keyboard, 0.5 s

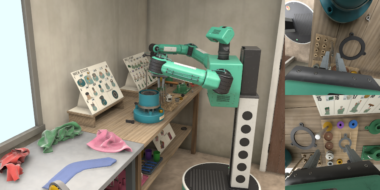R 96 573 2428, 0 100 0, 30 0 95, 79. L 139 608 2161, -1 100 0, -93 -1 37, 20. Base. Camera 1570, 0 30 95, 100 0 0

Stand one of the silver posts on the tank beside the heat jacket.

L> f14
